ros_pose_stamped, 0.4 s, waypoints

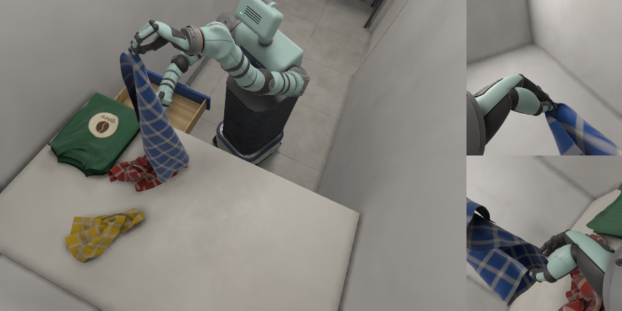R 725 54 998, 12 96 24, 99 -12 0, 38, tips 13 14 104, 17 65 105, 4 64 105. L 744 139 1474, 92 -17 -35, -34 6 -94, 0, tips 13 -35 105, 17 -42 105, 4 -40 104. Base. Camera 910 601 1898, -36 -28 -89, -76 65 10
right_pose: {position: {x: 0.7246, y: 0.0542, z: 0.9977}, orientation: {x: -0.462, y: -0.410, z: -0.589, w: 0.521}}
right_gripper: {position: 0.0377}
right_thumb: {thumb_x: 0.0128, thumb_y: 0.0143, thumb_z: 0.1041}
right_index: {index_x: 0.0173, index_y: 0.0648, index_z: 0.1050}
right_middle: {middle_x: 0.0036, middle_y: 0.0643, middle_z: 0.1047}
left_pose: {position: {x: 0.7438, y: 0.1389, z: 1.4742}, orientation: {x: -0.527, y: 0.628, z: -0.440, w: 0.366}}
left_gripper: {position: 0.0000}
left_thumb: {thumb_x: 0.0132, thumb_y: -0.0350, thumb_z: 0.1047}
left_index: {index_x: 0.0173, index_y: -0.0419, index_z: 0.1047}
left_middle: {middle_x: 0.0039, middle_y: -0.0398, middle_z: 0.1037}
base: {forward: 0.0000, left: 0.0000, turn_left: 0.000}

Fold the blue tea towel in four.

right_pose: {position: {x: 0.7265, y: 0.0662, z: 1.0027}, orientation: {x: -0.459, y: -0.408, z: -0.591, w: 0.523}}
right_gripper: {position: 0.0379}
right_thumb: {thumb_x: 0.0128, thumb_y: 0.0146, thumb_z: 0.1042}
right_index: {index_x: 0.0173, index_y: 0.0652, index_z: 0.1051}
right_middle: {middle_x: 0.0035, middle_y: 0.0649, middle_z: 0.1048}
left_pose: {position: {x: 0.7437, y: 0.1389, z: 1.4743}, orientation: {x: -0.527, y: 0.628, z: -0.440, w: 0.367}}
left_thumb: {thumb_x: 0.0187, thumb_y: -0.0727, thumb_z: 0.0803}
left_index: {index_x: 0.0155, index_y: -0.0197, index_z: 0.0914}
left_middle: {middle_x: 0.0043, middle_y: -0.0294, middle_z: 0.0973}
